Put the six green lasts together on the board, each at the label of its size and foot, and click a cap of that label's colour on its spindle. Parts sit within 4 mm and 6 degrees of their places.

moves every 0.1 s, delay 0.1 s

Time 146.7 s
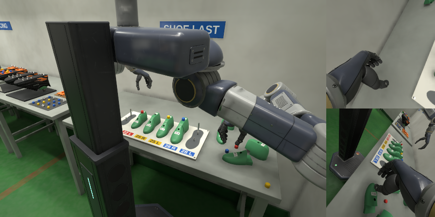C527 R567601390500600500410500544030t515524625i521569625m504569625r487570621l473572610e572548309 L467594524500600500412500452060t515491625i521416625m504416625r488415622l472413609e379539471

R545502454499501500500e488492489
R544505455e493495494
R540510458e497500498
R530515469e501502501
R519518480e502504502
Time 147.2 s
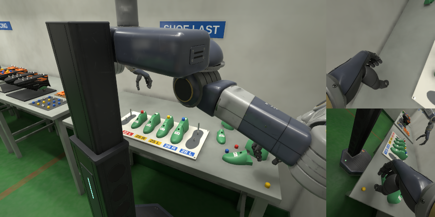C527 R590603367500600500411500545030t515524625i521569625m504569625r487570621l473572610e566546303 L467594524500600500412500452060t515491625i521416625m504416625r488415622l472413609e379539471

R509516490
R503510496
R501505499
hold
hold
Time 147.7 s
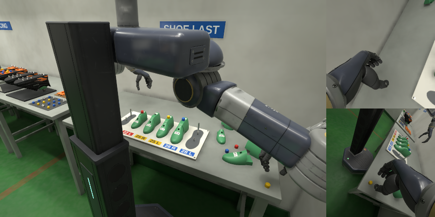C527 R596610362500600500411500545030t515524625i521569625m504569625r487570621l473572610e566548304 L467594524500600500412500452060t515491625i521416625m504416625r488415622l472413609e379539471

R499500499
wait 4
R499500500
hold
hold
hold
R499505500501501500500
R499512500
R499520500
